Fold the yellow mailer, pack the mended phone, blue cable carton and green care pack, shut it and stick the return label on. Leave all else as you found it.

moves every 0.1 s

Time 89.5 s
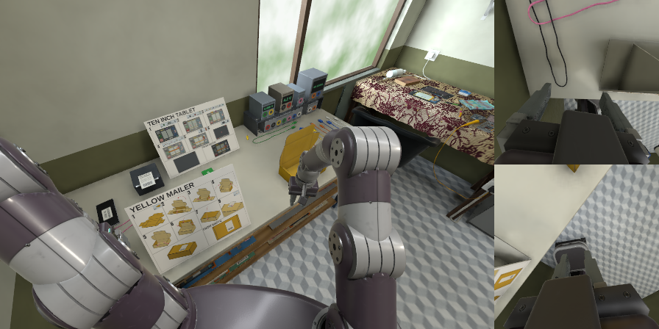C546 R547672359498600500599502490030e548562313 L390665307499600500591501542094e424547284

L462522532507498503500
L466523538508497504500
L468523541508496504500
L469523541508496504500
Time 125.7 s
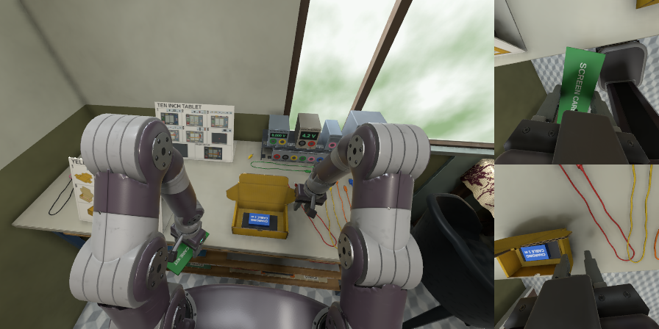C546 R549671353490599512599511492030e551557307 L451673315481598495585514449057e459549301

L548502525499526494500e523506506
L548505524498527495500e523509508
L547506523498527495500
L548508523499526494500
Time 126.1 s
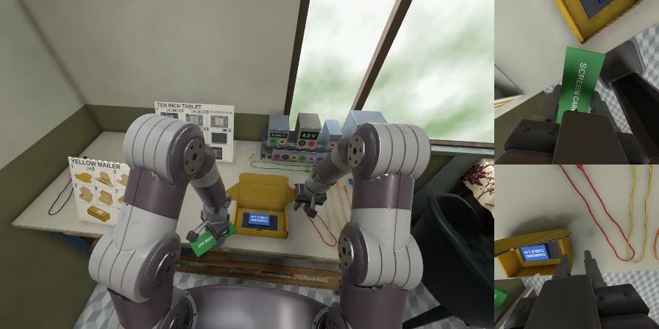C546 R549671353490599512599511491030e551557307 L471675326486599499559507420057e470552304

L548508522499526494500
L548508522499526495500
L548507523499526495500
L548506523499526495500
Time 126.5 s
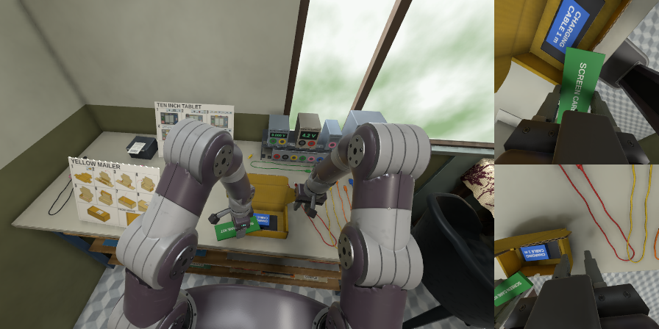C546 R549671353490599512599511491030e551557307 L491679336493600501526502403057e480558309

L546504524499526495500
L542506528499523495500
L534507530499518496500
L520505520500511497500
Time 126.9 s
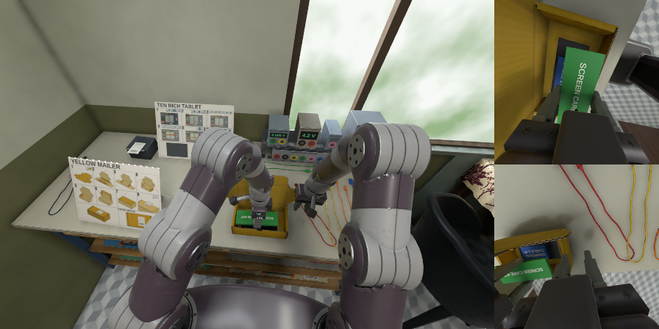C546 R548671353490599512599511491030e551557307 L508682347499600500493499400057e487566314

L507502507
hold
hold
hold
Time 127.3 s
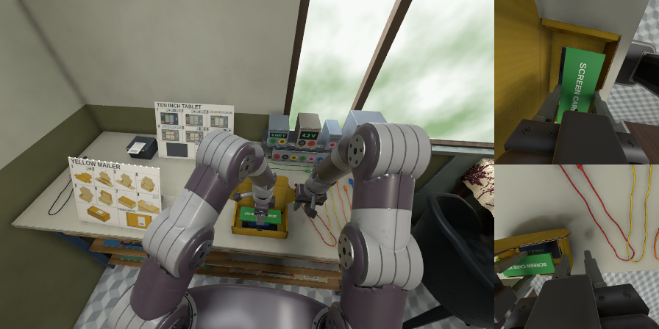C546 R548671353490599512599511492030e551556307 L510682349500600500490500401057e488568315

hold
L499499500
hold
hold
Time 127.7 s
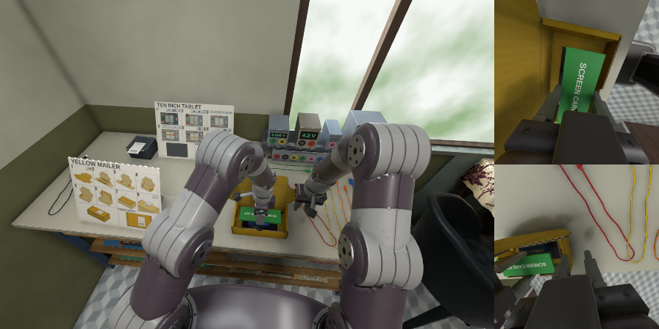C546 R548671353490599512599511492030e551557307 L510682349500600500490500401057e488568315

L498506504
L497514507
L498519506
L499520503
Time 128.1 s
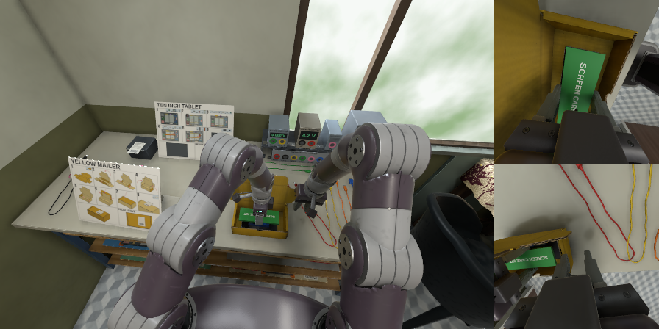C546 R548671353490599512599511491030e551556307 L509689352500600500490500401057e488572318

L500518500
L500514498
L500507499
hold
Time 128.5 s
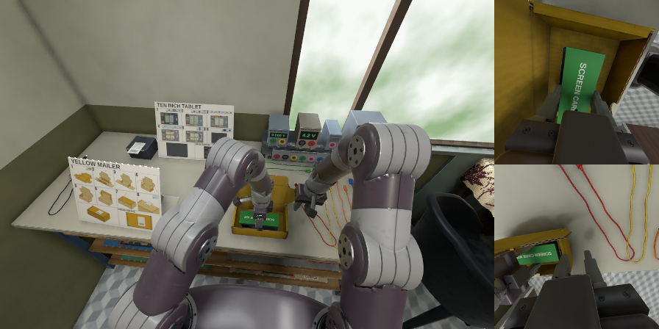C546 R548671353490599512599511492030e551556307 L509694352500600500490500401057e490576320

hold
R502496503501487500520 L499499499500500500515
R505492506502475499500
R506490507502470499500
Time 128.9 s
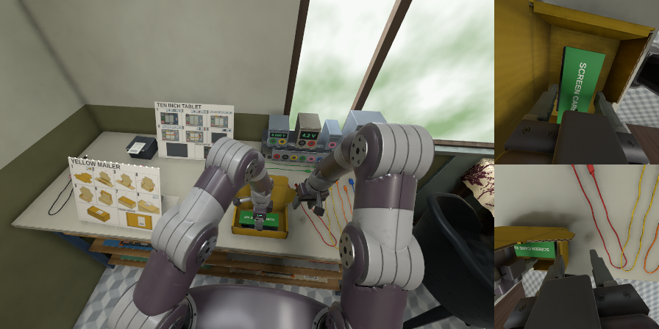C546 R550669355488599511598510515050e552557307 L509694352500600500490500401072e490576320

R506490508502470499500 L500495499
R506491507502470499500 L499476498
R506491507502470499500 L497457494500499500500
R506491507502469499500 L488455484501496499500
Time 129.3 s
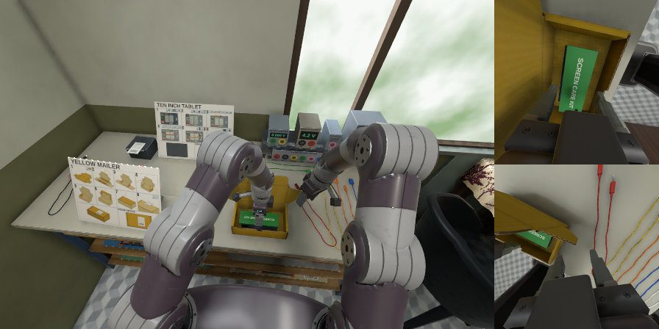C546 R553665358485599507582508557050e554557307 L509682350500600501491501400072e487569316

R506491507502469499500 L478463476501491497500
R506491507502470499500 L464469482500483496500
R506491508502470499500 L454472494498476495500
R506491508502470499500 L448476501496473496500
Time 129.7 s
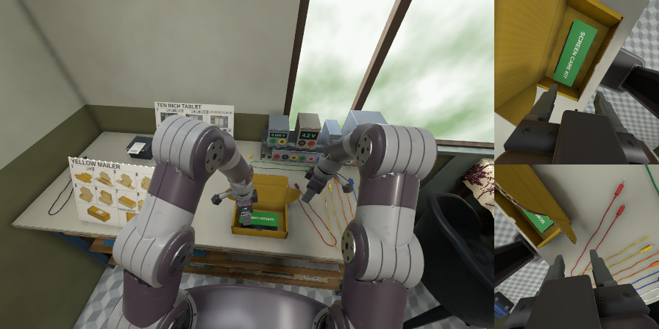C546 R555662362484599503553506585050e556559309 L496670345506600502514501401072e475555308

R505491508502471498500 L447479504495474497500
R501493507502472497500 L449480511495479497500
R493496506501475496500 L454482521496486498500
R476502506500485495500 L466485534498493499500
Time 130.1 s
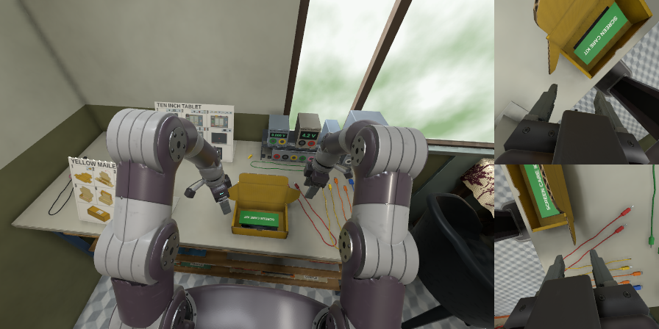C546 R555660365489599499512503599050e555560311 L474661352512599498544493410072e461551307

R463507505500495495500 L483491542
R472506502 L510500539502499503500
R490501500500500499500 L532507528504500506500
R501499498 L529506514504500505500
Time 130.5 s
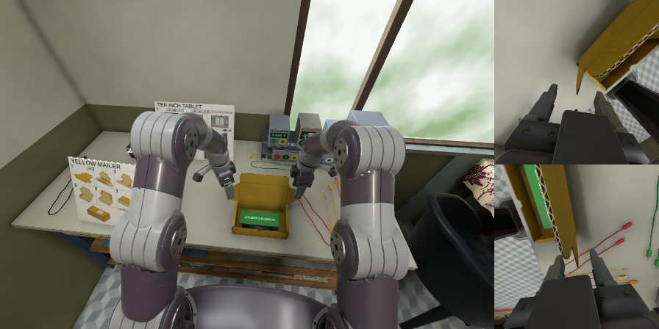C546 R546662366493600498510503599050e549562312 L480662366507600500544497410072e464557314

L513502504502500502500
hold
hold
hold
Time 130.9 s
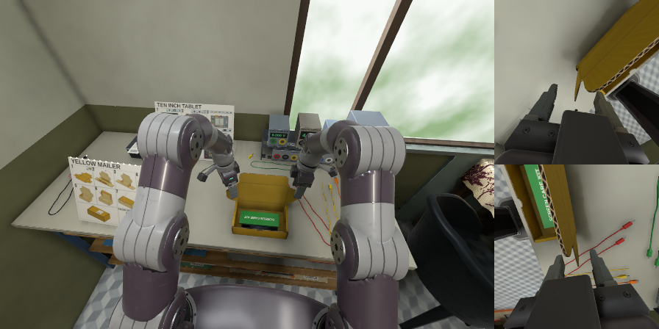C546 R546662366493600498510503599050e549562312 L481662367506600501545498411072e466558315

hold
L501499499
hold
hold
L500499499
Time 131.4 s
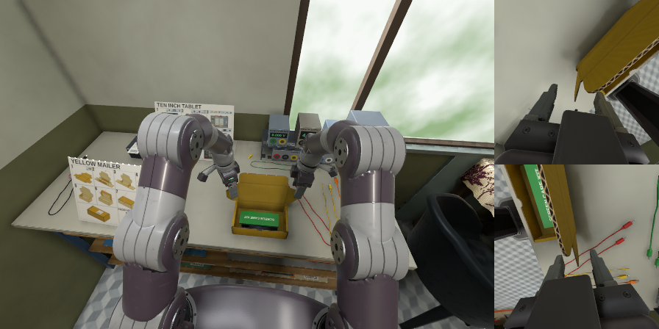C546 R546662366492600498510503599050e549562312 L481662367506600501545498410072e465558315

hold
hold
R500499499500500500460 L500499499500500500460
R500499499500500500460 L500499499500500500460
R500499499500500500460 L500499499500500500460
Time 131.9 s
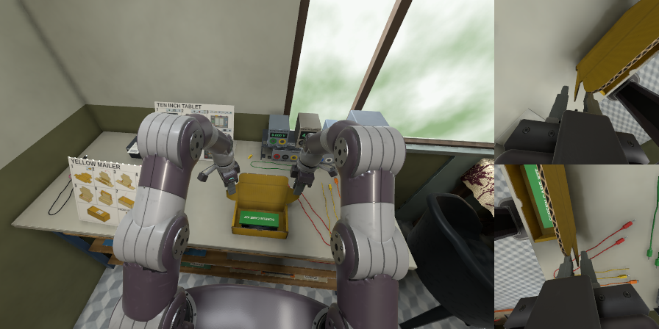C546 R546662366492600498510503599007e549562312 L481662367506600501545498410029e465558315

R500499499500500500483 L500499499500500500468
hold
hold
R499499497501508500500 L502499497500493500500
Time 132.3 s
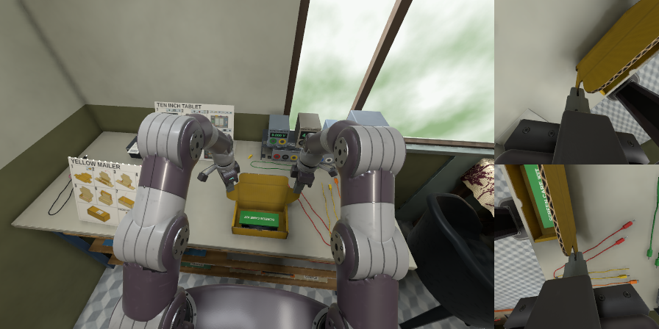C546 R546662366492600498510503599002e549562312 L481662367506600501545498411002e465558315

R498499493501521499500 L505498493501480501500
R496499490500531499500 L507498491501470501500
R495498490500534499500 L508498491500468500500
R494499491499535498500 L509498492500468500500
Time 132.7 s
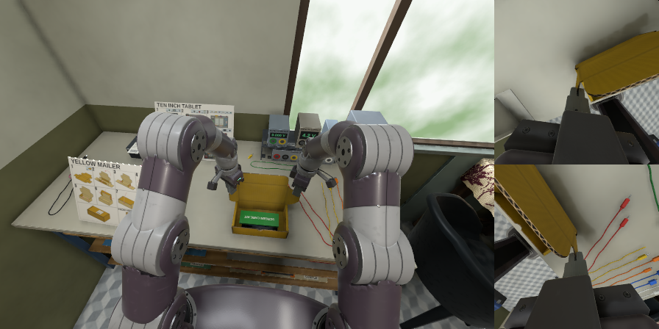C546 R544661363494600503553501585002e548559309 L483662364503600504578500438002e467556313

R492499492499535499500 L509499493499468500500
R492499492499535499500 L509498495500467499500
R491499492500534499500 L510498496500467499500
R491499493500534499500 L510498497500467500500
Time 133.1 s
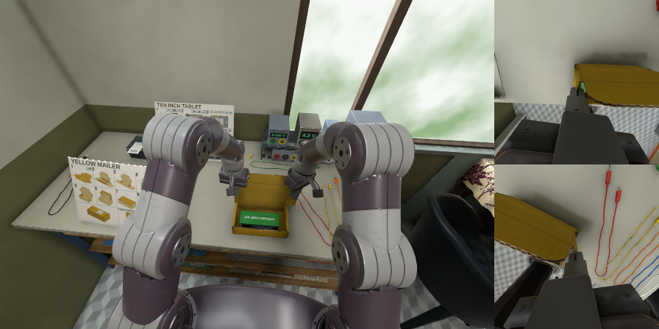C546 R541661360497600505588500548002e545556306 L487662362500600505598501482002e470556311

R491499495499534500500 L509499498500468500500
R491499496499534500500 L507499498500475499500
R491499497500534500500 L503499499501487499500
R491499498500535500500
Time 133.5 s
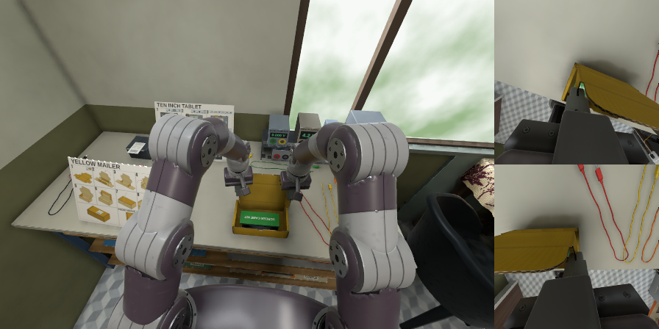C546 R538661359500600505600500506002e542556305 L489662362499600505599501511002e472557311

R491499500500535499500
R493500500500527499500 L499499499500500500500
R497500499500514500500
hold
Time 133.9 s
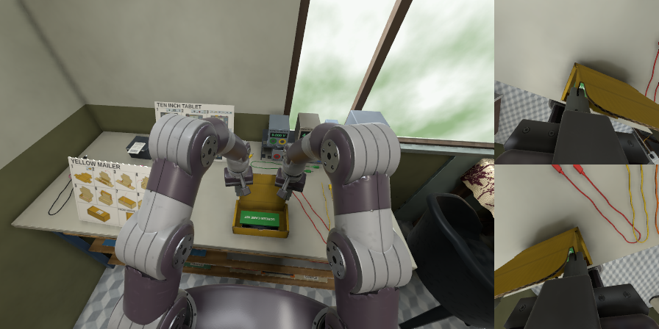C546 R535661359502600505595499469002e540556306 L490662362499600505599500511002e472557311

hold
R506499497499486501540 L494498498500515499540
R510499495499471503540 L489498497499529498540
R512499492499465505534 L486499494498535496525
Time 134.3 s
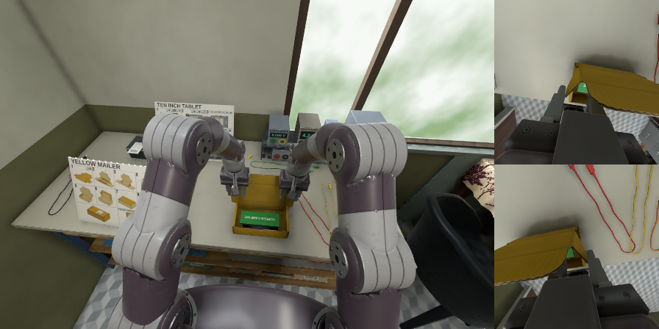C546 R537661358498600504600502496042e542556306 L487662362503600504599498484042e470556311

R513499489499465508500 L485500491497535493500
R516500489500466509500 L481501492498534491500
R519501490502466510500 L479502494500534490500
R521503493505466510500 L478502498503534490500
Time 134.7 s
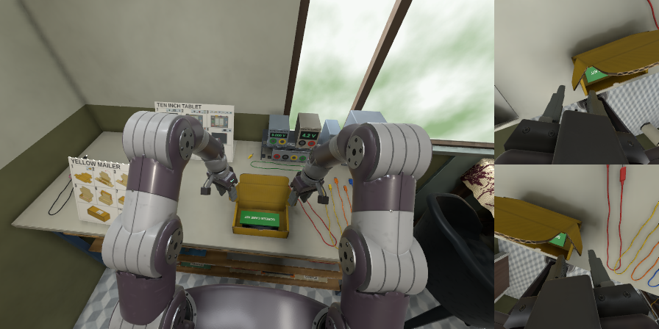C546 R545662354483599501588515545044e550555305 L479663359517599497577485438044e462555312

R521503497507466510500 L479503502505534490500
R518504504509467509500 L483504508507534489500
R514504511511467509500 L488504514509533489500
R512505516512467509500 L491504518510533490500
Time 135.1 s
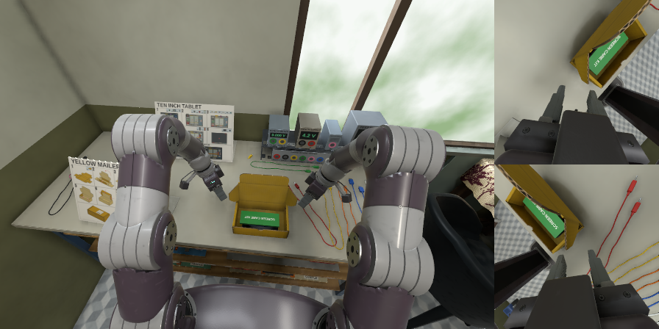C546 R552664357469595502554516583044e559559308 L472665364531595496536484408044e454559316

R509505518513467509500 L495506518511533490500
R497510519514469510500 L506510517512531488500
R485513518514472511500 L517513515511528486500
R479509509510483509500 L522509506507517489500
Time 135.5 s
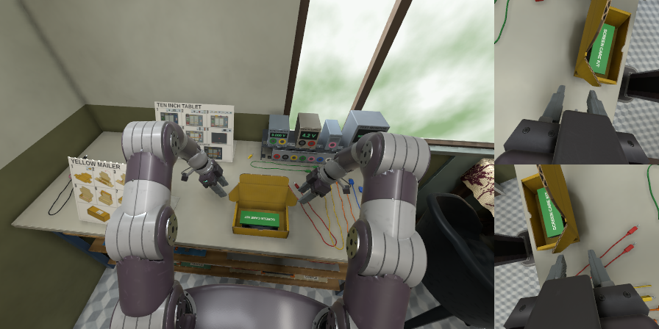C546 R550669365454589503513503599044e564568314 L476669371546589493493496400044e451567324

R477503499505494507500 L522503495503506492500
R477499493502499506500e497500500 L522499488501501494500e506497502
R477499492501500506500 L521499487500500494500
R477501496500501506500 L522501492500500494500
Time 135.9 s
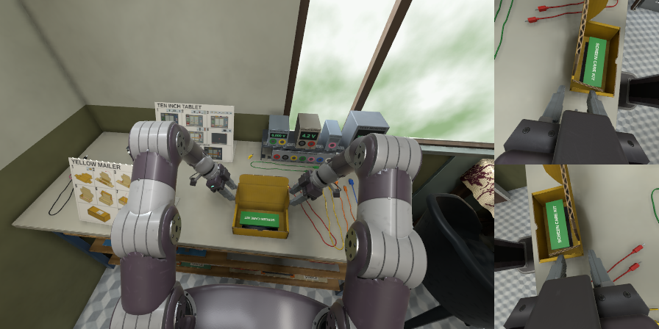C546 R540670363446584504510502599044e562569316 L485670367554584493490498401044e453568326

R479502500500501505500 L521501495499500495500
R487500501 L513500498
R495499500 L505500499
hold
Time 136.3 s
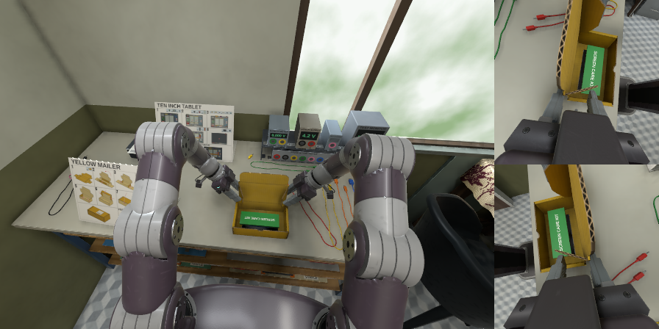C546 R535670363443582505511502599044e560570316 L490671366556582492490498401044e455569326

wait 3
L500499499
Re500506497 Le500501502
R500499499500500501460 L500499499501500499460
R499499501506499501460e499503493 L505499500506500498460e499501502
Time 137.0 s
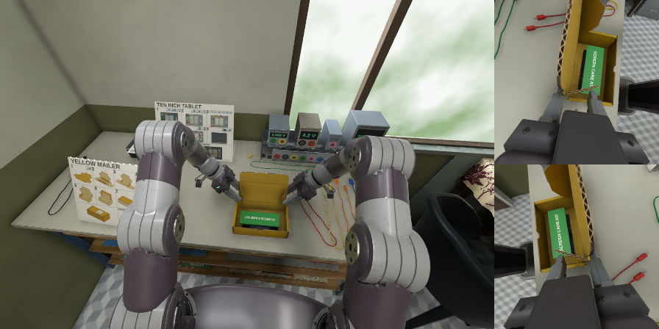C546 R535669363443582504511502599040e560570315 L490670366557582493490498401044e455568326

R498500504513499500460 L511499502513499497460
R498500503512500500500 L510500500512499497483
R497500500506500500500 L508499498
R494501498507500500500 L506500497506500499500
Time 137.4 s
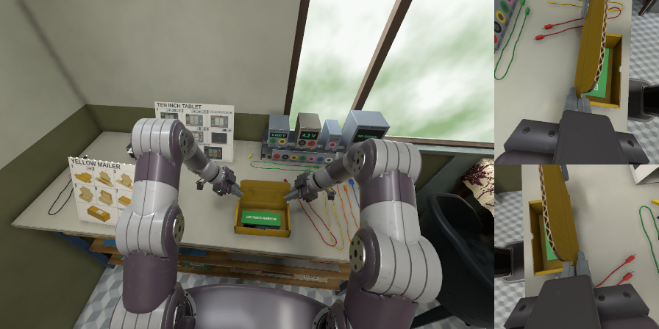C546 R536669365443581515510488599007e560570313 L491670367559581504491512401005e455566325

R493502495512500500500 L505502494512500498500
R493502492513500499500 L505502492513500498500
R493502492510500499500 L505501492511500499500
R494502494508500499500 L505501495509500499500
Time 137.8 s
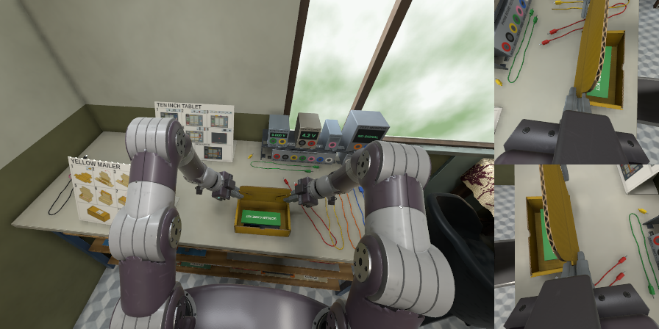C546 R536670363444578528510472595007e560568308 L491671365560578517491528404005e455564322

R494503495508500499500 L505501496508500499500
R494502495509500499500 L505502493509500499500
R494502494510500499500 L505502492511499499500
R494502493511500499500 L505501491511500499500
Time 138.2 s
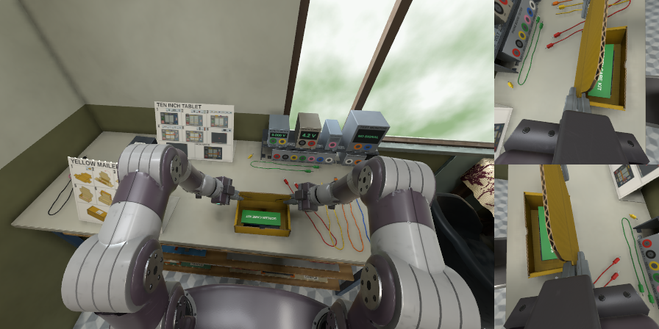C546 R536671361445574539509459591007e559571299 L491671363562574527492540409004e454571307

R494503494508500499500 L505501493508500499500
R494503497
hold
hold
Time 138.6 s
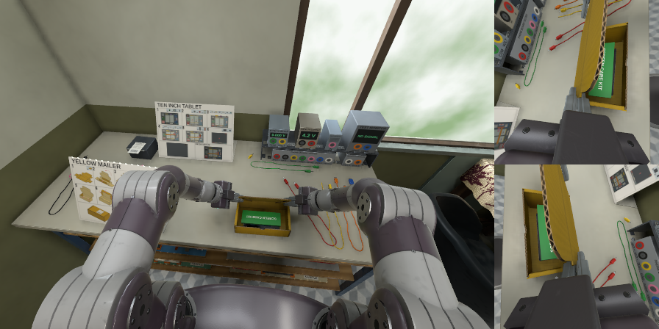C546 R536671360445571544509453588007e557577292 L491672362562572532492547412004e454576300

L505500499
R494500499501500500540
hold
hold
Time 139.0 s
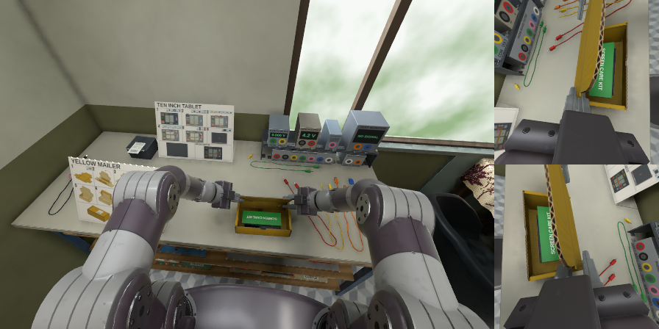C546 R535671360445571543508453588039e557577292 L492672362562572532491546412004e455576300

hold
R500499499
R509491494
R523479487501500499500 Le500503496
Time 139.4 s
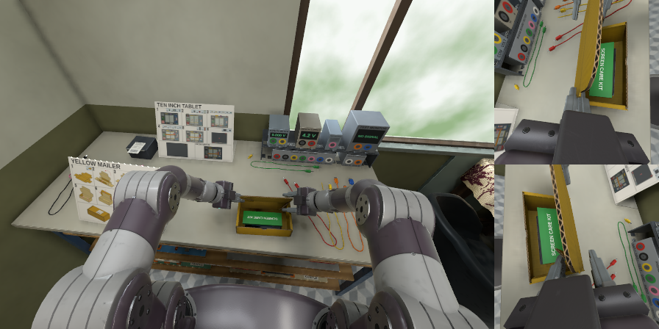C546 R535671359445571544508453588047e557576290 L492672362562572532491546412004e455576300

R532470485497501497500
R535467487489502494500
R528465496485503491500
R516463507484504489500
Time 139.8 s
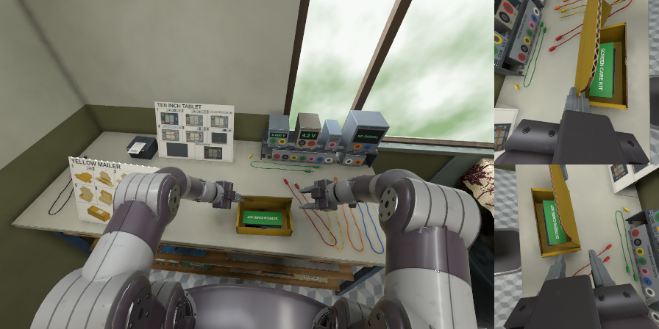C546 R548659355451578538508460591047e559564286 L492672362562572532492546412004e454577299

R505461515485505487500
R499460520487505486500
R486472517490504484500
R467491510493504482500
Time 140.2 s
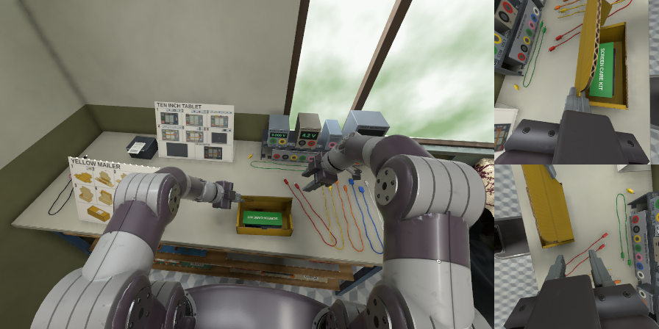C546 R548642362472593523508479597047e553556288 L492672362562572532492546412004e454577299

R455503506495503481500
R451506504496503482500
R452506502497503484500
R451506500497503486500
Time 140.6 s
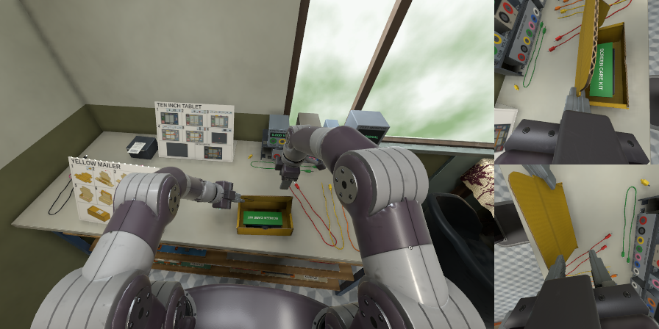C546 R530644364496598517508483598047e540557293 L493672362563571531492546412004e455577299

R451507497497502492500e469507516 Le500500498
R449509493497501498500
R463507492498500501500
R483504495
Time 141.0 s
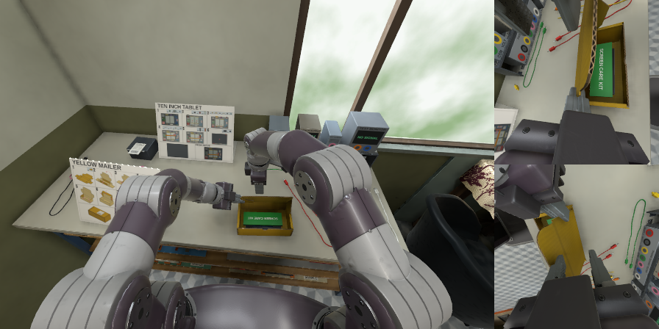C546 R508649362507599512508487599047e529562298 L493674362563571532492546412004e455579299

hold
hold
hold
hold
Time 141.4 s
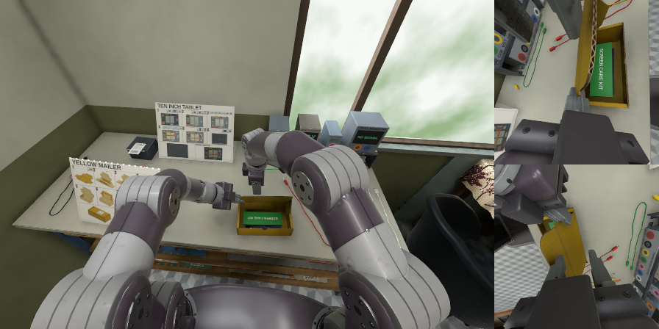C546 R507649362506599512508487599047e528562298 L492673362563571532492546412003e455579299

hold
R502499499
hold
hold
R500499498499500501500
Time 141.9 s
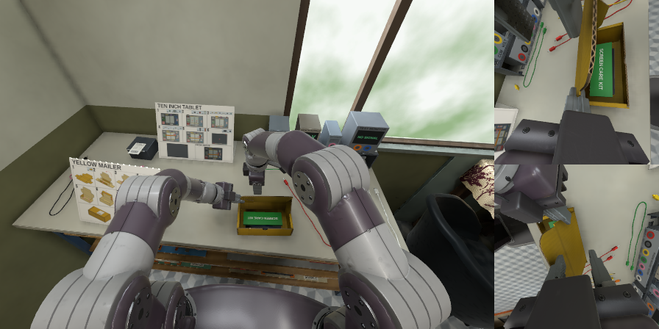C546 R507649362506599512508487599047e529562298 L492673362563571532492546412003e455579299

R502504491497497502500
R503510484495494503500
R502515482492495504500
R502520483489498505500
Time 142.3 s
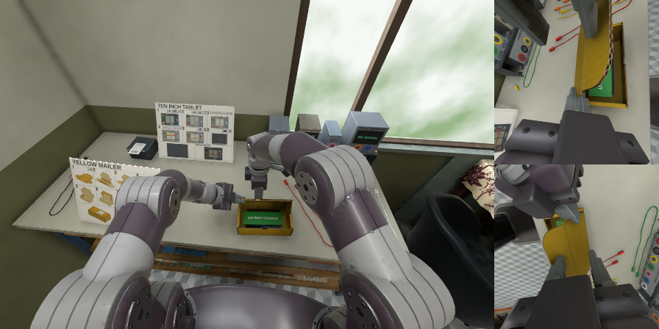C546 R508652359502600508503492600046e530562298 L493674362563571532492547412003e455579299

R502524486489499505500
R502526489490500504500
R502526494493500503500
R502524499496500501500
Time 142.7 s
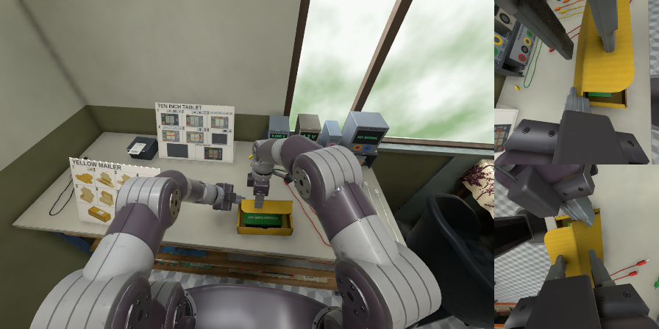C546 R508662354494599492503508600047e530567304 L493674362563571532492547412004e455579299

R502517500
hold
hold
R501502499
